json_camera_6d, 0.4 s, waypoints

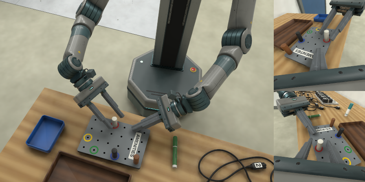R -83 112 983, 62 77 15, -64 61 -47, 53. L -5 143 989, -85 44 28, -23 -80 56, 0. Camera 913, 4 -58 -81
{"right": {"position": [-0.083, 0.112, 0.983], "rotation": [0.454, -0.195, -0.870, -0.638, 0.610, -0.470], "gripper": 0.053}, "left": {"position": [-0.005, 0.143, 0.989], "rotation": [-0.469, -0.415, -0.779, -0.228, -0.796, 0.561], "gripper": 0.000}}

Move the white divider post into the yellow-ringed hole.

{"right": {"position": [-0.081, 0.118, 0.986], "rotation": [0.454, -0.193, -0.870, -0.639, 0.610, -0.468], "gripper": 0.053}, "left": {"position": [-0.004, 0.153, 1.004], "rotation": [-0.481, -0.405, -0.778, -0.229, -0.798, 0.557], "gripper": 0.000}}
